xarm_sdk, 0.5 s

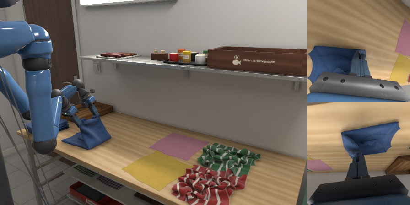R 359 -96 163, 50 -8 -86, 0 100 -9, 7. L 519 -86 163, 29 -30 -91, -2 -95 30, 3. Base. Camera -574 -1234 724, 80 51 -30, 53 -85 -2
right.set_servo_cartesian([358.7, -95.7, 163.3, -174.0, 30.0, -176.7])
right.set_gripper_position(60)
left.set_servo_cartesian([519.3, -86.0, 163.2, 161.5, -16.5, 4.3])
left.set_gripper_position(31)
base.move(0.0, 0.0, 0.0)

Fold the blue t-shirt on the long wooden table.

right.set_servo_cartesian([358.8, -97.3, 163.2, -174.1, 30.0, -176.8])
right.set_gripper_position(67)
left.set_servo_cartesian([519.4, -87.6, 163.0, 161.6, -16.5, 4.3])
left.set_gripper_position(9)
base.move(-0.6, 22.7, 0.0)
